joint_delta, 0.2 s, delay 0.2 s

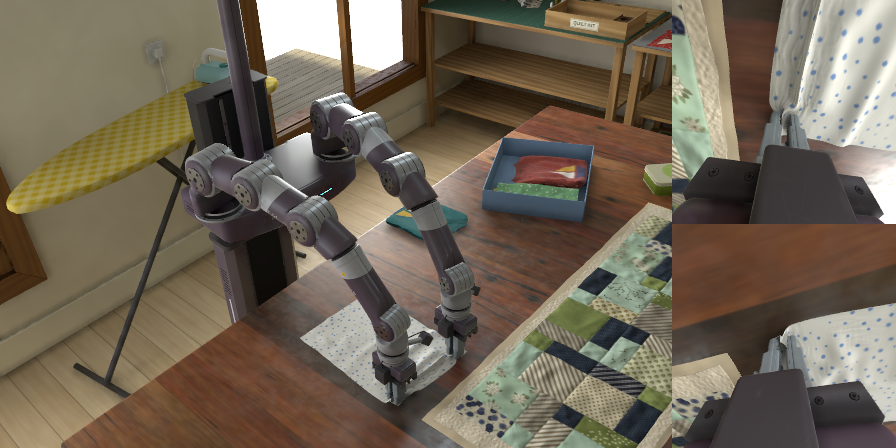R joints -9 86 5 49 0 39 99, 574 -107 14, 1 0 -100, -100 0 -1, 12. L joints -10 87 6 46 0 41 -80, 575 96 14, 1 -1 -100, -100 0 -1, 12. Torso joints 830. Base. Camera 1346 -815 1214, -66 50 -56, 65 76 -9

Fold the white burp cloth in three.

R499488511518500483501494 L499484514522501480500494 B500500500
